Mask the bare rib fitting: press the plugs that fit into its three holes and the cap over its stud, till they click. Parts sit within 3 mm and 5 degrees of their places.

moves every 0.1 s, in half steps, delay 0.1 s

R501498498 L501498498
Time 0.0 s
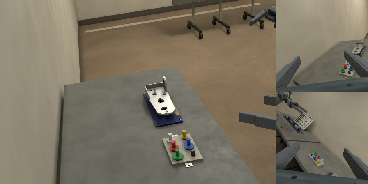C525 R617620610434507425429461559128e712679638 L562616455424507564564514575128e650678374

B501497500
B503489500
B506477500
R502502507 L502498507 B510465500
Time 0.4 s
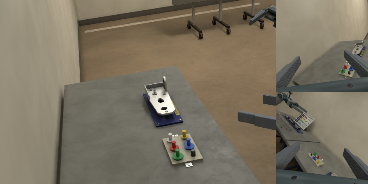C525 R616619613434507426429461559128e711679643 L561616458424507564564513575128e649678378

B513455500
B515446500
B516440500
B517437499
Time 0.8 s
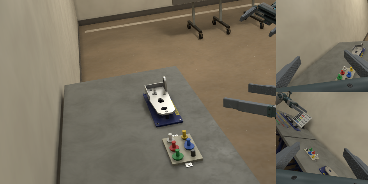C525 R610620636434507426429462559128e706679664 L555616481424507564564513575128e644678400

B518436499
B518436500
B517438500
B516444500
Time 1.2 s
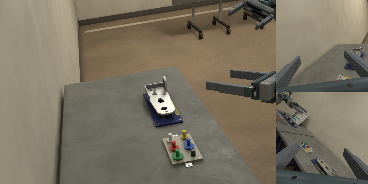C525 R603620663434507426429462559128e699679691 L548616508424508564565514575128e637678427

B514451500
B511460500
B508471499
B505483499
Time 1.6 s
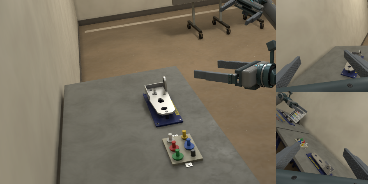C525 R599620681434507426429462560128e695679709 L544616526424508564565514575128e632678444

hold
hold
hold
hold
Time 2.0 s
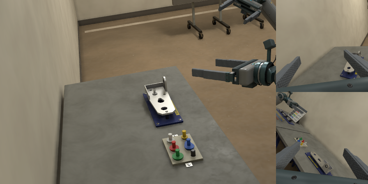C525 R599620681433507426429461559128e694679710 L544616526424507564565513575128e632678446

hold
hold
hold
hold
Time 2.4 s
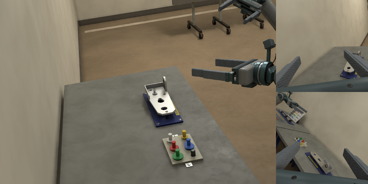C525 R599620682433507426429462560128e694679710 L543616527424507564565514575128e631678446

L500518500498498496494
L496542505495496488480
L491576511490492478500
L487600515488490471485
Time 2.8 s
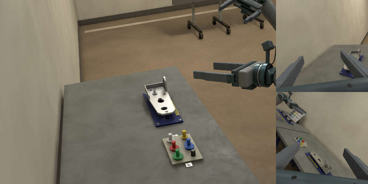C525 R599620682433507426430462560128e694679710 L543622528423513563564512576108e631679447

L484622518485486466500
L486632519484486464486
L486636519482486463500
L487638518482486460485
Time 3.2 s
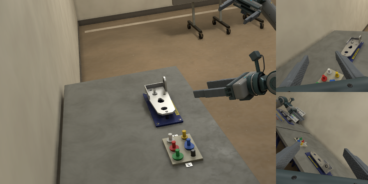C525 R599620682433507426430462560128e694679710 L540644531423534555560506580079e631683452

L487638518482486460500
L487634518482484460485
L490622515482484460500
L492610512481486462497
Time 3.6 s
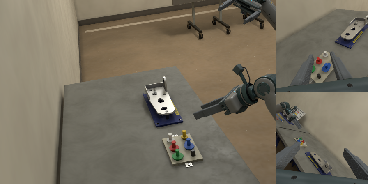C525 R599620682433507426430462560128e694679710 L537666535429556544553502584049e627686459

L491600511485488468500
L488592514490492478500
L487580512
L488562511497498495500
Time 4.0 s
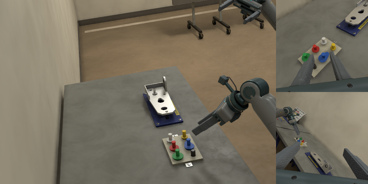C525 R599620682433507426430462560128e694679710 L535683537437569536549500587046e624689465

L490536505
L496516502
hold
hold
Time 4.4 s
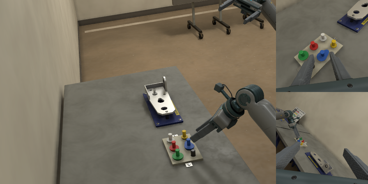C525 R599620682433507426430462560128e694679710 L533688538437569535549500587046e625690466

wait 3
L503496497
hold
L504496495
L503496497
hold
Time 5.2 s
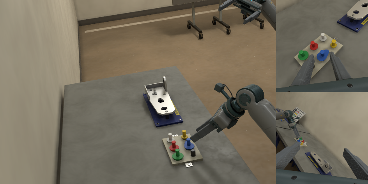C525 R599620682433507426430462560128e694679710 L534687538437569535549500587046e626690466

hold
L492510503500500500495
L482522511500500500489
L473534516
L467538519501500498495
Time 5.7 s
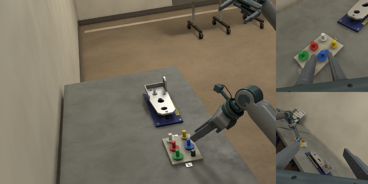C525 R599620682433507426430462560128e694679710 L532689539437569535549500587035e625691468

L469536518
L473530516500500500500
L484520510
hold
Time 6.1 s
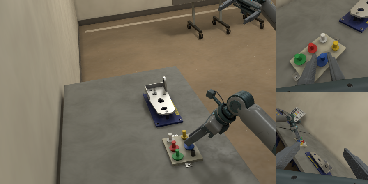C525 R599620682433507426430462560128e694679710 L526696542438570535549500587030e624692471

hold
L501498498500500500470
L501498498
hold
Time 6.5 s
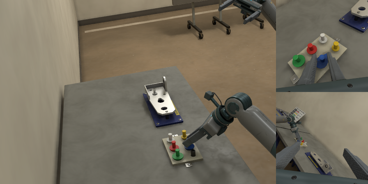C525 R599620682433507426430462560128e694679710 L526696542437570535549500587015e624692472

hold
L501494498
L501478498
L501454498
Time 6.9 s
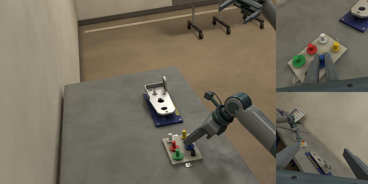C525 R599620682433507426430462560128e694679710 L526696543438570535549500587014e623692472

L499422507
L494400524
L485410559
L478434595
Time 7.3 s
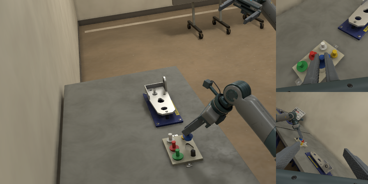C525 R599620682433507426430461560128e694679710 L524682546437570535549500587014e613687475

L469466622
L467482634
L468492637e448494619
L468496637502500501500e448482604
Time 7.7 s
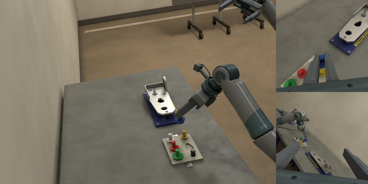C525 R598620682433507426430462560128e694679710 L519678568438570535549500587014e601685493

L468496637e443466589
L465496637e436448569
L465496637e432436565
L468498637e429424560
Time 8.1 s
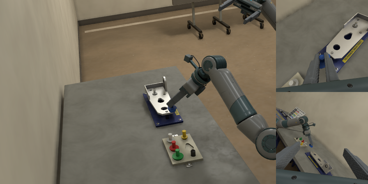C525 R599620682433507426430462560128e694679710 L513678591438570534548500588014e591677507

L468498637e426410560
L468498637e432408568
L467500631e439406572
L471506621e449410573
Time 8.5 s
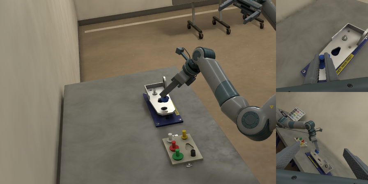C525 R599620682433507426430462560128e694679710 L507678615437570534548500588014e579663519

L479518588e468440557
L488530553e488474538
L494528522
hold
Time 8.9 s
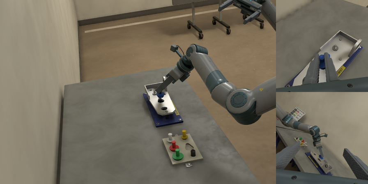C525 R599620682433507426429462560128e694679710 L504682627437570535549500587014e576656526

hold
hold
hold
L503508497
L504516498
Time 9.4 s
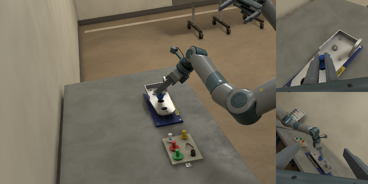C525 R599620682433507426430462560128e694679710 L503683627437570535549500587014e576656526

L503524497
L504524498
L503524497
L503522497
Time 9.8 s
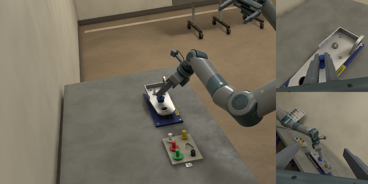C525 R599620682433507426430462560128e694679710 L504687627438570535549500587014e577658526

L501522498
L501522498
L501524498
L503528497
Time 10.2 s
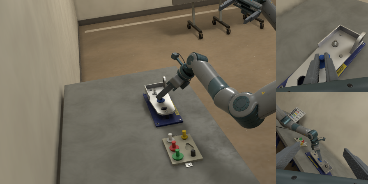C525 R599620682433507426430461560128e694679710 L504689627436569536549500587014e578659526

L503530497
hold
hold
hold
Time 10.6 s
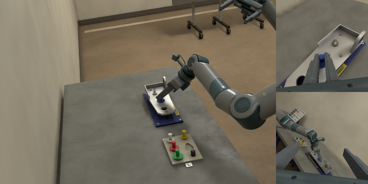C525 R599620682433507426430461560128e694679710 L504690627436568536549500587014e578660526

hold
L503510497
L503502497498498496522
L503500497
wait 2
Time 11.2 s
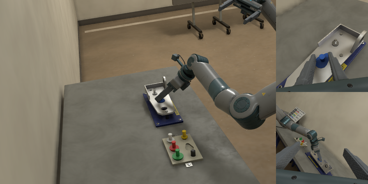C525 R598620682433507426430462560128e694679710 L504690627437569535548500588036e578660526

L504496498498500499500
L507480495
L511460491
L520434477
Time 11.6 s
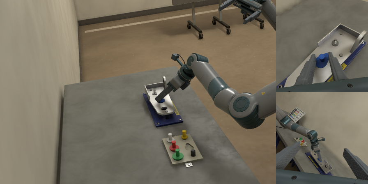C525 R599620682433507426430462560128e694679710 L504689627437570535548500588036e577659526

L529420459
L537434428500498497500
L542462398498496496500
L542490377498494496500
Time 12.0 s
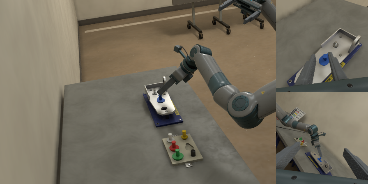C525 R599620682433507426429462560128e694679710 L509678619437570534548500588036e576657517

L543504370498492496500
L543508367498492496500
L543508367498492496500
L544508368498492496500
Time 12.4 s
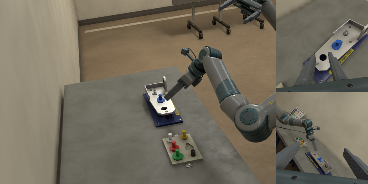C525 R599620682433507426429462560128e694679710 L515678598437571531544499590036e579661498

L543508367498492496500
L543508367498494496500
L543508367498494496503
L543508367497494495500
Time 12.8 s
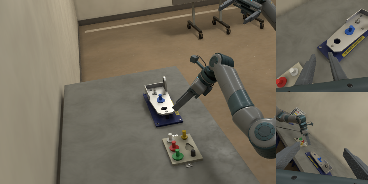C525 R599620682433507426430462560128e694679710 L522679576437573528541499591037e587662479

L543508367497492495500e554488387
L543508367
L543508367497492497500
L544508368498492496500
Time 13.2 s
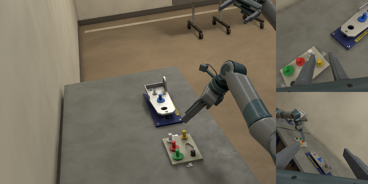C525 R599620682433507426430462560128e694679710 L529681554438574525537500593039e597660459

L541508371498492496500
L538518379498494496500
L529526392498494496500
L516538424e556484445
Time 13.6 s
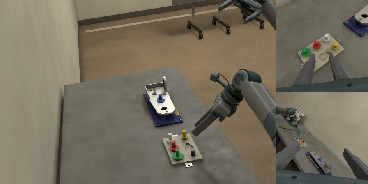C525 R599620682433507426430462560128e694679710 L536683533439576522533500594039e610657442

L502540459498496499500e534496471
L495532485e514504493
hold
hold
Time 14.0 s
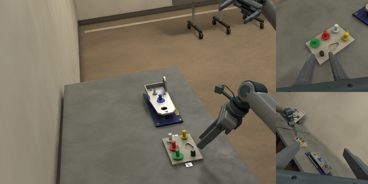C525 R599620682433507426430462560128e694679710 L536689526439577520531500595039e615656439

hold
L504498498
hold
L497504500500500500497
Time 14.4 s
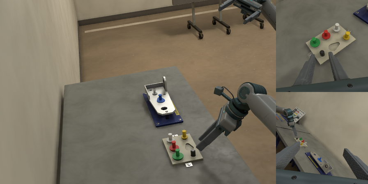C525 R599620682433507426430462560128e694679710 L536689526439577520531500595039e615657439

L486516504500500500497
L478528507
L471536509
L469538510500500500496
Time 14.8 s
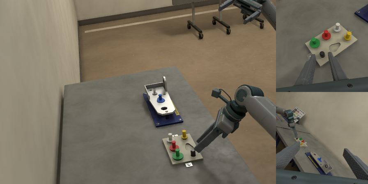C525 R599620682433507426430462560128e694679710 L533693527439577520531500595036e614659441

L471538509
L478528507
hold
L496504502
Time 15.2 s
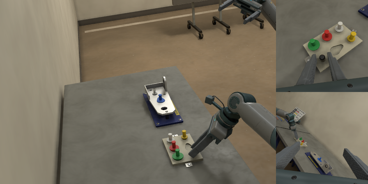C525 R599620682433507426430462560128e694679710 L528699528439577520531500595032e613661444

hold
L501498498500500500468
hold
hold
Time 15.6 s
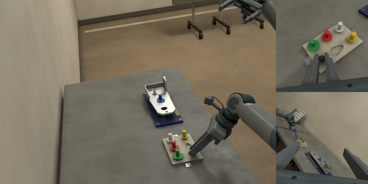C525 R599620682433507426430462560128e694679710 L528699528439577520531500595016e613661444

hold
L501488498
L501468498
L503436500
L502402501
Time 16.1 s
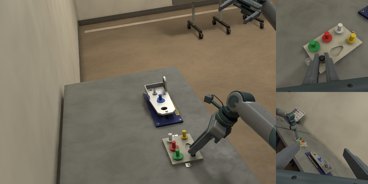C525 R599620682433507426430462560128e694679710 L528695528439577520531500595016e612660444

L497388521500502500500e446456513
L488394553500504500500e423462542
L479422591500506500500e411480574
L471454618500510500500
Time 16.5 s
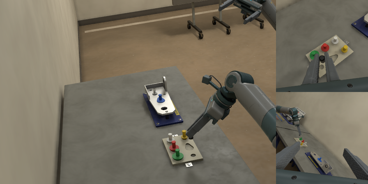C525 R599620682433507426430461560128e694679710 L526678536439577521533500594016e601654449

L466480633500512500500
L466494638500514500500
L465496640502512501500
L466496641502512501500
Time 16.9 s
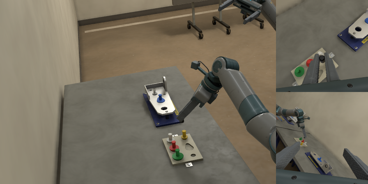C525 R598620682433507426430462560128e694679710 L520676558442577525540500592016e588655468

L465496640502512501500
L466498638502512501500
L466498638502512501500
L466498638500512503500
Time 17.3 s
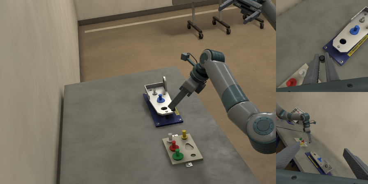C525 R599620682433507426430462560128e694679710 L514676582444577529546500589016e579655488

L466496638500512503500
L466496638502512501500
L466496638502512501500
L466496638502512501500
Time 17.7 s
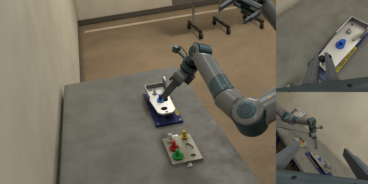C525 R599620682433507426430462560128e694679710 L508676606446577533552500586016e573652509

L466496638502512501500
L466498638502512501500
L466498635502510501500
L468500627502510501500
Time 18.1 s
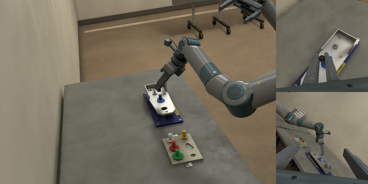C525 R599620682433507426430462560128e694679710 L502676630448577537558500582016e571645530

L475510604502510501500
L483526568
L491530535e508492536
Le502496513
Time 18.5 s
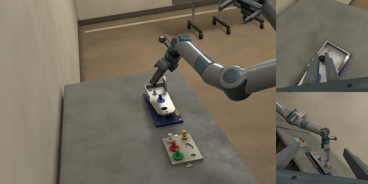C525 R599620683433507426430462560128e694679710 L498679644450577539561500579016e573641544

L500508500
hold
hold
L501498498
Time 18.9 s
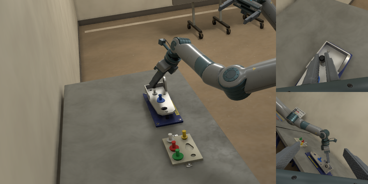C525 R599620682433507426430462560128e694679710 L498680645450577539561500579016e573641544

hold
L501504498
L501510496
L503518497
L503522497
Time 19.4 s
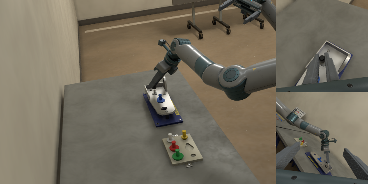C525 R599620682433507426430462560128e694679710 L498682645450577539561500579016e573642544

L501526498
L501530498
L501530498
L503528497
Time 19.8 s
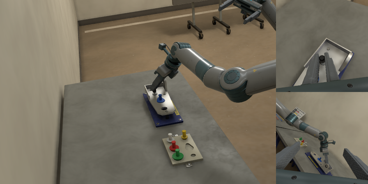C525 R599620682433507426430462560128e694679710 L498687645450577539561500579016e574644545

L501522498
L500520497
L500522497
hold
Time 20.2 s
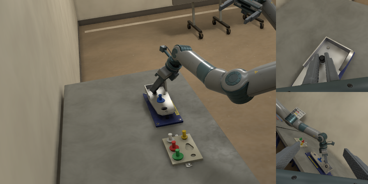C525 R599620682433507426430461560128e694679710 L498688645449576540561500579016e575645544

hold
L500510497
L500500497497500497520
hold
L501492498
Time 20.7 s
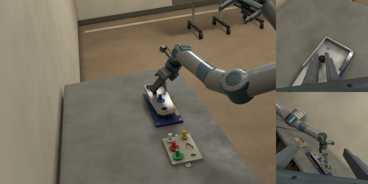C525 R598620682433507426429462560128e694679710 L498689644449577539561500579036e574645545

hold
L505488497
L507476495
L509458489
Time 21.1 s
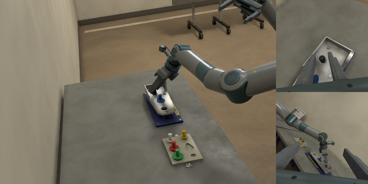C525 R599620682433507426430461560128e694679710 L498688644449577539561500579036e574644544

L517432475
L525418453500498500500
L529434419502494501500
L531464389503490503500
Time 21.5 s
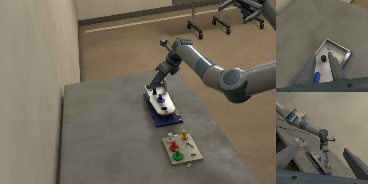C525 R599620682433507426429462560128e694679710 L501677640449577539561500579036e571642536

L530494369502488504500
L531506362502488504500
L531510362500488503500
L532510361502488501503
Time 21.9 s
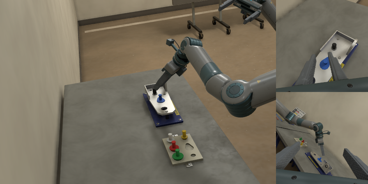C525 R599620682433507426429462560128e694679710 L505675619444575536555501583036e571648515

L532510361502490501500
L531510359503490503500
L531512359502488501500
L531512359500488503500
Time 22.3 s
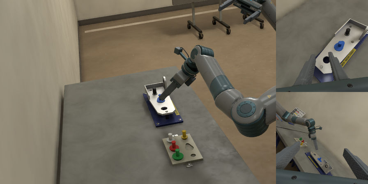C525 R599620682433507426430462560128e694679710 L510677596441573534550500587039e576653494

L532512361500488503500
L531510359502488504500
L531510359502488504500
L531510359502488501500
